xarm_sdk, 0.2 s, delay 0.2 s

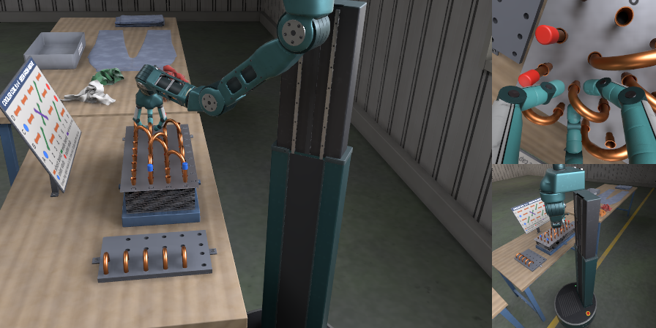R -93 -578 162, -17 -14 -98, 82 53 -22, 28, tips 0 -22 152, 19 11 152, -19 11 152. Base. Camera 1291 360 869, -82 -34 -46, -40 92 3
arm.set_servo_cartesian([-93.1, -577.9, 162.0, -167.5, 1.2, 123.3])
arm.set_gripper_position(159)
arm.move_thumb(0.0, -22.2, 151.8)
arm.move_index(19.2, 11.1, 152.3)
arm.move_middle(-19.0, 11.0, 152.1)
base.move(0.0, 0.0, 0.0)

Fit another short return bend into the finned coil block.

arm.set_servo_cartesian([-85.8, -571.6, 192.5, -167.7, 1.2, 124.3])
arm.set_gripper_position(172)
arm.move_thumb(0.0, -23.6, 152.8)
arm.move_index(20.3, 11.6, 152.4)
arm.move_middle(-19.9, 11.5, 152.1)
